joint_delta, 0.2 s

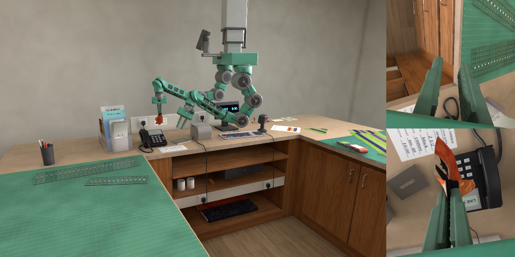R joints -17 24 48 44 113 156 24, 561 -63 279, 0 0 -100, 96 27 0, 4. L joints -2 -36 54 105 123 116 51, 437 296 248, 45 30 -84, 88 -1 47, 22. Torso joints 492. Base. Camera 567 1954 688, -13 -96 -26, -99 14 0

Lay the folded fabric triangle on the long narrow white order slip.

R500497503502499501499502 L499498499502500500501500 B505501502
